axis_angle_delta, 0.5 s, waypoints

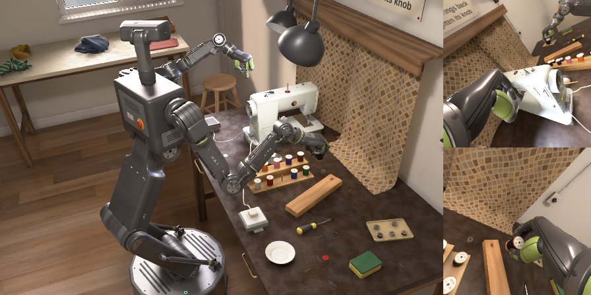R 500 -477 193, 26 -16 -95, 79 -53 31, 19, tips 15 29 124, 24 63 125, 6 63 125, -10 43 56, -22 42 51. L 604 74 340, 8 -31 -95, -30 90 -31, 0, tips 21 -44 81, 18 -46 124, 6 -43 74, -10 -40 66, -22 -38 60. Base. Camera -647 -1326 1214, 50 66 -57, 77 -64 -6

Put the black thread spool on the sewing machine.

right position: -0.1 -0.3 -0.1; rotation: 0.95 -0.31 0.06 0.2; gripper: 0.4; thumb: 0.1 1.7 -0.5; index: -0.2 -1.0 -0.3; middle: 0.0 -0.9 -0.4; ring: 0.0 0.0 0.0; little: 0.1 -0.1 0.1
left position: -0.2 -0.4 0.1; rotation: 0.93 -0.36 0.02 0.2; thumb: 0.0 0.0 0.0; index: 0.0 -0.1 0.0; middle: 0.0 -0.1 0.0; ring: 0.0 0.0 0.0; little: 0.0 0.0 0.0
base: 0.5 1.5 -0.4
